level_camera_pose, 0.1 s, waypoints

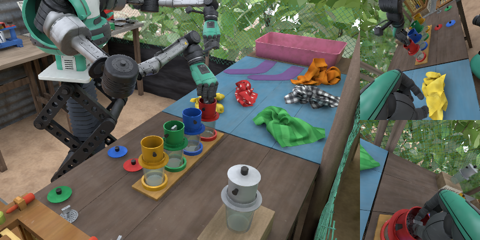R 94 489 968, 0 100 -1, 50 0 -87, 0, tips 14 37 124, 17 55 126, 6 45 63, -10 43 56, -22 42 51. L 117 428 1338, 0 100 0, 6 0 100, 5, tips 15 -32 124, 15 -61 125, 6 -44 74, -10 -40 66, -21 -39 60. Base. Camera 649, -1 51 86, 100 1 0
R523622492500600499550500413000t500500500i500500500m500500500r500500500l500500500 L529607584500600500506500600005t500500500i500500500m500500500r500500500l500500500 B500500500

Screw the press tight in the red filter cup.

R524623492500600499557500418000t505512496i502488496r500500499l501499501 Li500499500
